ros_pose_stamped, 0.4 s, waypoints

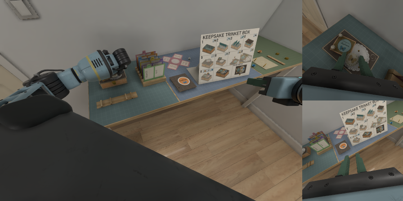R 555 -175 287, 75 34 -57, 42 -91 0, 20. L 579 488 86, 18 63 -75, 96 -27 0, 39. Base. Head 25 53. Camera 167 31 534, 55 25 -80, 42 -91 0
right_pose: {position: {x: 0.5550, y: -0.1748, z: 0.2870}, orientation: {x: -0.866, y: -0.188, z: -0.453, w: 0.100}}
right_gripper: {position: 0.0198}
left_pose: {position: {x: 0.5786, y: 0.4880, z: 0.0859}, orientation: {x: -0.748, y: -0.564, z: -0.280, w: 0.211}}
left_gripper: {position: 0.0385}
base: {forward: 0.0000, left: 0.0000, turn_left: 0.000}
head: {pan: 0.429, tilt: 0.921}

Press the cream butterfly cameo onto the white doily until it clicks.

right_pose: {position: {x: 0.5548, y: -0.1750, z: 0.2871}, orientation: {x: -0.866, y: -0.188, z: -0.453, w: 0.100}}
left_pose: {position: {x: 0.5776, y: 0.4877, z: 0.0819}, orientation: {x: -0.749, y: -0.564, z: -0.279, w: 0.209}}
left_gripper: {position: 0.0005}
base: {forward: 0.0001, left: 0.0000, turn_left: 0.000}
